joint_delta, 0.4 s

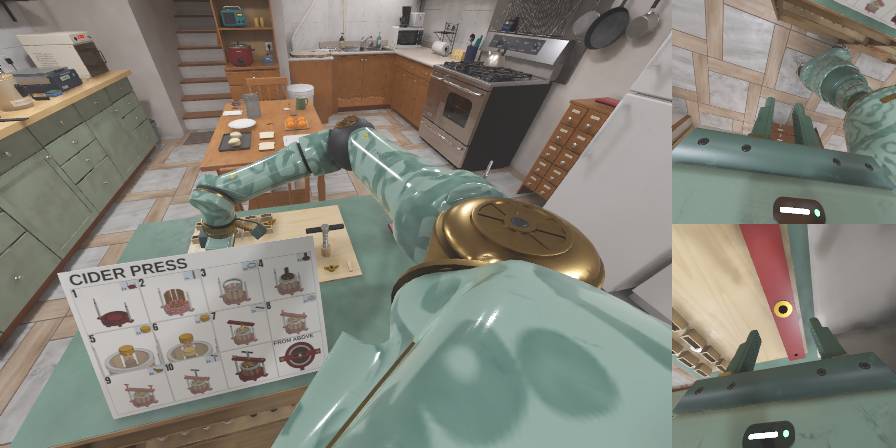R joints 91 45 -107 88 -111 72 -19, 528 -245 102, 12 13 -98, -69 73 1, 68. L joints 122 59 -96 119 153 -122 61, 376 263 350, -1 0 -100, -66 -75 0, 26. Torso joints 395. Base. Head -58 42. Camera 92 -71 588, 40 -63 -67, -84 -54 0

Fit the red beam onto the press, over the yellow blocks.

R485491500485500487496500 L500500500499500500499500
